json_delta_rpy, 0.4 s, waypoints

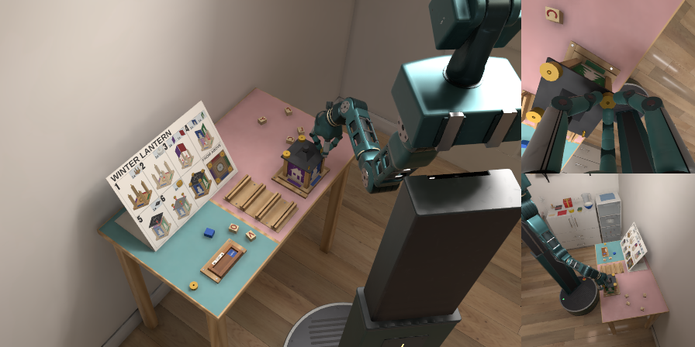R 518 77 137, 2 1 -100, -66 -75 -2, 19, tips 0 -19 152, 15 9 151, -15 9 152. Base. Camera -639 432 1469, 62 -7 -78, -10 -99 1

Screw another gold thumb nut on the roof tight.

{"arm": {"position": {"x": 0.8, "y": 0.9, "z": -0.1}, "rotation": {"roll": 0.5, "pitch": -0.2, "yaw": -25.2}, "grip": 0.03, "thumb": {"thumb_x": 0.0, "thumb_y": 10.0, "thumb_z": -4.0}, "index": {"index_x": -12.0, "index_y": -7.0, "index_z": -6.0}, "middle": {"middle_x": 12.5, "middle_y": -8.0, "middle_z": -6.5}}, "base": {"forward": 0.2, "left": 0.0, "turn_left": 0.0}}
